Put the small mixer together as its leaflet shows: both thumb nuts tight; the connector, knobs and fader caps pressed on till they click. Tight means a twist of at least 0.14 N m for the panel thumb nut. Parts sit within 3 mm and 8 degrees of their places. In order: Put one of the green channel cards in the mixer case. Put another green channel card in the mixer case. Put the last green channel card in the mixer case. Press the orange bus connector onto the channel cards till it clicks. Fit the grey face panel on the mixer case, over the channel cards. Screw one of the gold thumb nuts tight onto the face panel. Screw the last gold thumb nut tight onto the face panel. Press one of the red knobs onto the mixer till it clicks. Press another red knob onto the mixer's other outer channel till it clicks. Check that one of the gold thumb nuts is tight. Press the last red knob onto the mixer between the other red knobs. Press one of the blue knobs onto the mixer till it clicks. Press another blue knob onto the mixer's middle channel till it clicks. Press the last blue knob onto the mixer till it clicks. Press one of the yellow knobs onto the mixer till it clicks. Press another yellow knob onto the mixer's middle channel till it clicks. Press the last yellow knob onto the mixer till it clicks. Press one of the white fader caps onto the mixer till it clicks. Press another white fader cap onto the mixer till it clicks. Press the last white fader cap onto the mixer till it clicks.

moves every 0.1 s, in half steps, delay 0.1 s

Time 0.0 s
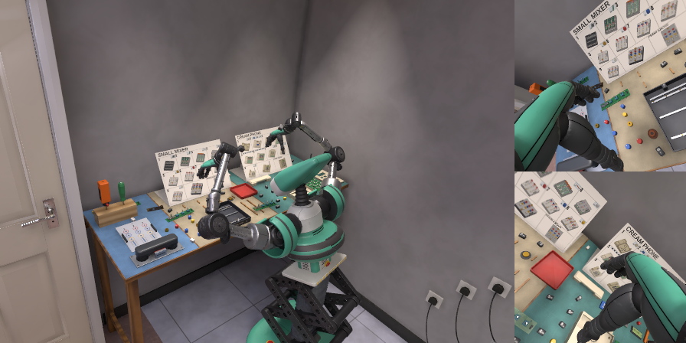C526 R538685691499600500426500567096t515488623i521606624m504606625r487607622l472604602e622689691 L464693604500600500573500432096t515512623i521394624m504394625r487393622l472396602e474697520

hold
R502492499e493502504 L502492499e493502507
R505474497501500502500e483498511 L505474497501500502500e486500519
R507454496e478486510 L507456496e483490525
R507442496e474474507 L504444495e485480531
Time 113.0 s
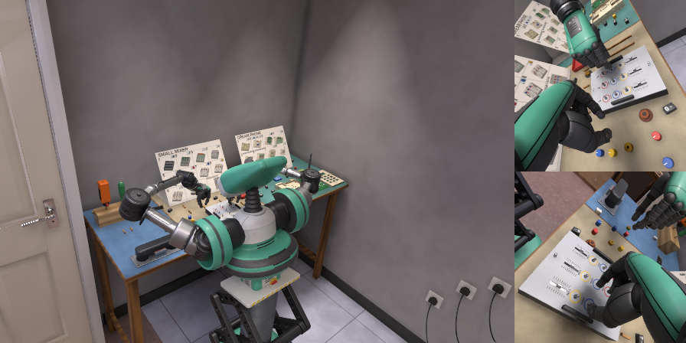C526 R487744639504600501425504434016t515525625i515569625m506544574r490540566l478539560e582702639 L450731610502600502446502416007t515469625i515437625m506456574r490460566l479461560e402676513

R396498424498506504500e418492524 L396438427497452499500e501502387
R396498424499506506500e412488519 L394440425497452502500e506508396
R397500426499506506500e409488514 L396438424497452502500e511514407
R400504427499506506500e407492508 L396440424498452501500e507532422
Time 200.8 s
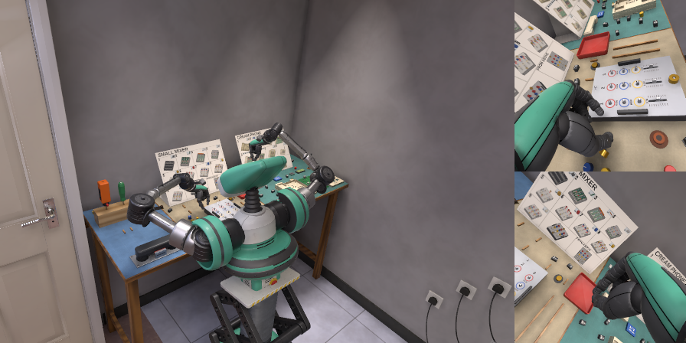C526 R511692667500600500424500565000t514541623i517553626m507544568r490541561l478541555e596693630 L452742626527596490467500406017t515475624i515430625m506457574r490460566l479461560e402690530

L453524502501428490500e504452469
L466538503500448493500
L483544499500470496500
L494530502500488500500
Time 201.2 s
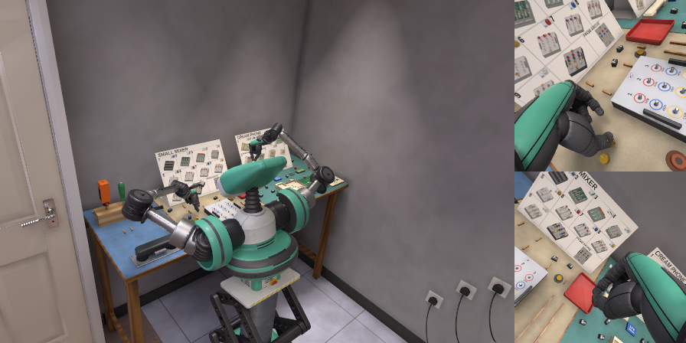C526 R511693667500600500424500565000t514541623i517553626m507544568r490541561l479541555e596693630 L443748627534594504512500401017t515475624i515430625m506457574r490460566l479461560e402681523

L500518500
hold
hold
Rt501504500
hold
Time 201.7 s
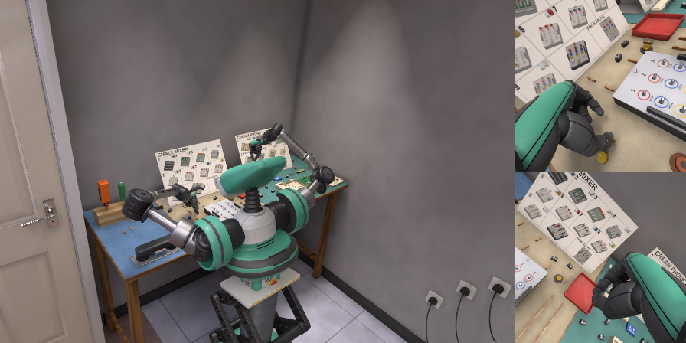C526 R511692667500600500424500565000t514541623i517553626m507544568r490541561l478541555e596693630 L443751627534594505515500401017t515475624i515430625m506457574r490460566l479461560e402681524

Rt501504499 L500500496
L500500488
L499500484
L500500481
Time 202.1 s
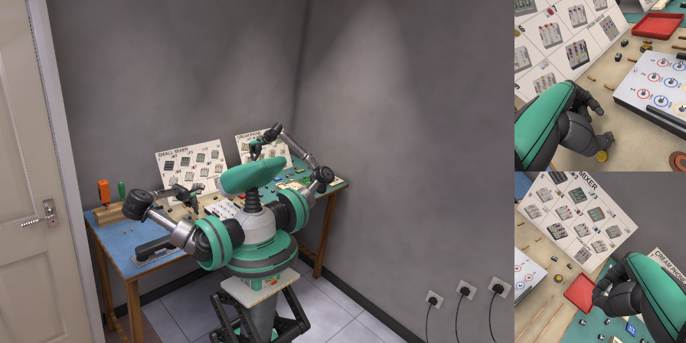C526 R511692667500600500424500565000t514542624i517553626m507544568r490541561l479541555e596693630 L443751626534594505515500401017t515475624i515430625m506457574r490460566l479461560e402680523

Rt501503499 L499500484
hold
hold
hold
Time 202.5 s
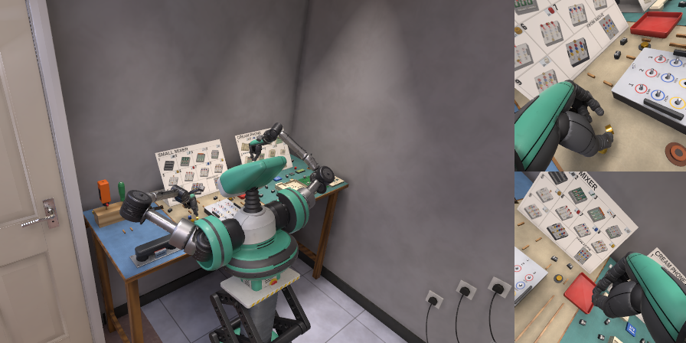C526 R511692667500600500424500565000t514542624i517553626m507544568r490541561l479541555e596693630 L442751623534594505515500401017t515475624i515430625m506457574r490460566l479461560e402680520

L500504500
L500510500
L500520500
L501526497e502504511
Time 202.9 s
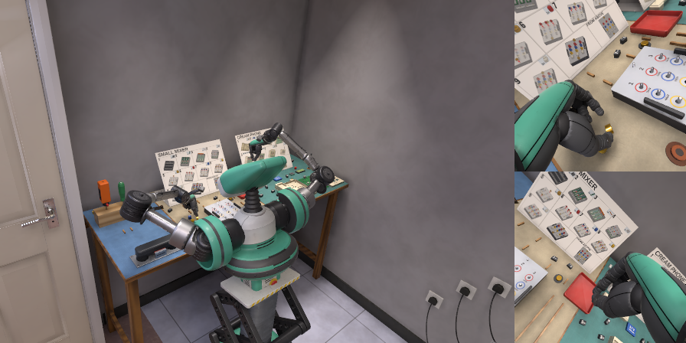C526 R511692667500600500424500565000t514542624i517553626m507544568r490541561l479541555e596693630 L442753623534594505515500401017t515475624i515430625m506457574r490460566l479461560e402681521

L501532497e502504511
L502530499500500500500e501504509
L502526499
L500512500
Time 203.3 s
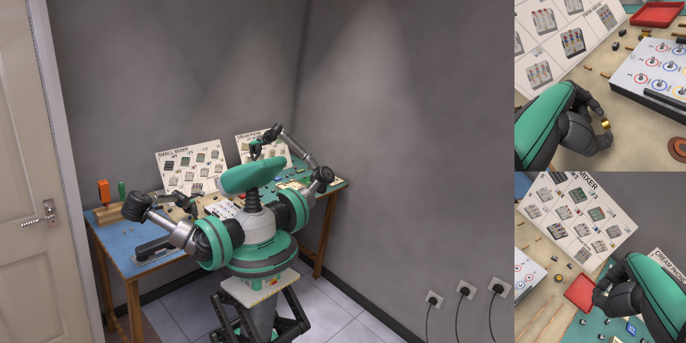C526 R511693667500600500424500565000t514542624i517553626m507544568r490541561l479541555e596693630 L443759623534594505515500401017t515475624i515430625m506457574r490460566l479461560e402682522

hold
L500502500
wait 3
Lt501495500i500505500
Rt501502499
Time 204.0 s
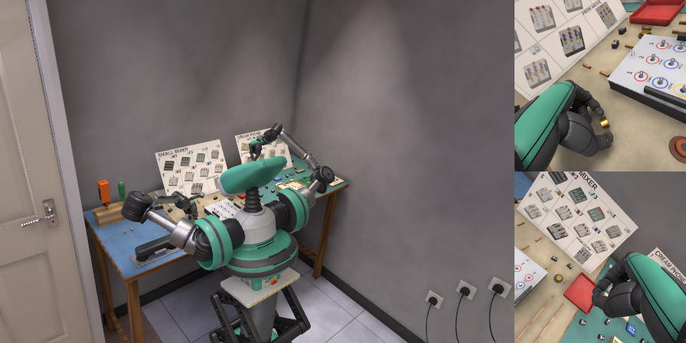C526 R511692667500600500424500565000t514542624i517553626m507544568r490541561l479541555e596693630 L443760623534594505515500401017t515475624i515430625m506457574r490460566l479461560e402682523

Lt500495500i500505500
Lt500496500i500505500
Lt500496500i500505500
Lt500496500i500506500
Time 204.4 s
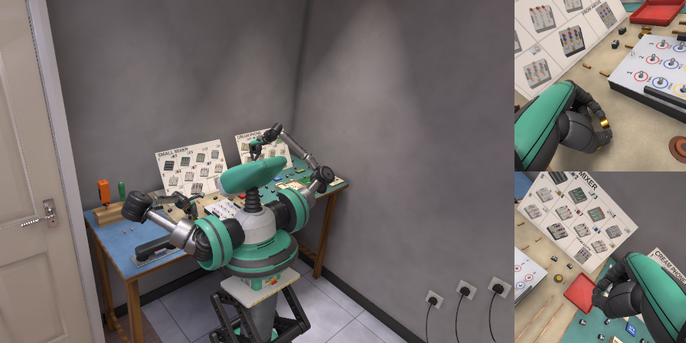C526 R511692667500600500424500565000t515541623i517553626m507544568r490541561l478541555e596693630 L443760623534594505515500401008t515469624i516436626m506457574r490460566l479461560e402682523

Lt500499500i500502500
Lt500495498i501506498m500500499r500500499l500500499
Lt501491497i502510496m500500497r500500497l500500497
Li501509497l501500497
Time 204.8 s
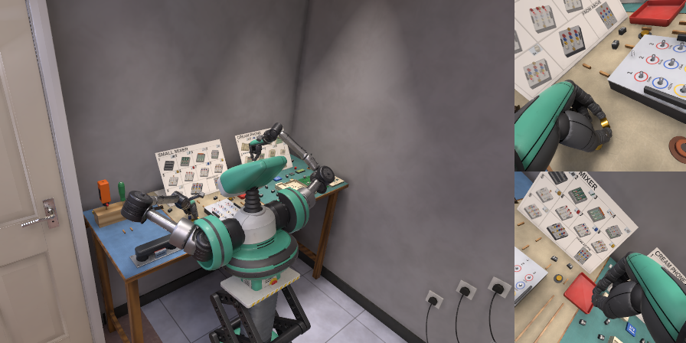C526 R511692667500600500424500565000t515541623i517553626m507544568r490541561l479541555e596693630 L443760623534594505515500401005t515468625i515439626m506457574r490460566l479461559e402682523

Rt501503499 L500496500t501490498m500500497r500500497
L500492500m500500497r500500497l501499497
L500484500m500500497
L500476500m500500497r500500497l500500498
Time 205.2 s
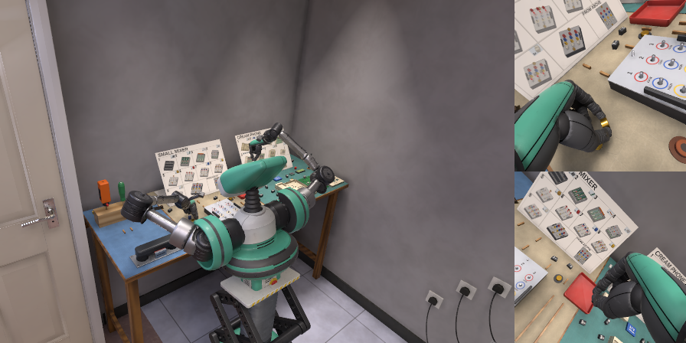C526 R511692667500600500424500565000t515542623i517553626m507544568r490541561l478541555e596693630 L443760623534594505515500401004t515467625i515439625m506456570r490460562l479461556e402682523

L500466500499502503500i502509497m500500497r500500497l500500498
L498458501500508507500
L493462504498518518500m500500497r500499498l500499498
L489478509497532533500
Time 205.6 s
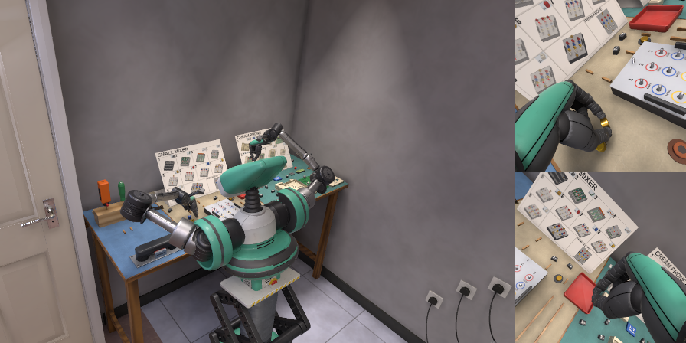C526 R511692667500600500424500565000t515542623i517553626m507544568r490541561l478541555e596693630 L442754623532595504513500401004t515467625i516439625m506456567r490460559l479460553e402681521

L486492511499542543500t501491497m500500497r500499498l500499499e515486526
L486498511503546546500
L485498510508546545500
L484498508512546545500m500499499r499499499l500499499
